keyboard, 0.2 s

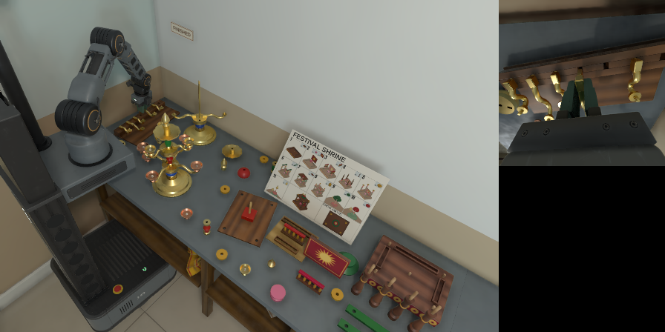R -463 1034 1419, -12 99 7, 49 0 87, 11. Base. Camera 1879, 7 70 71, 100 -9 0

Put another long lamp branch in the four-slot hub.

> d5 r25 s2 i1 q4 j2 x4
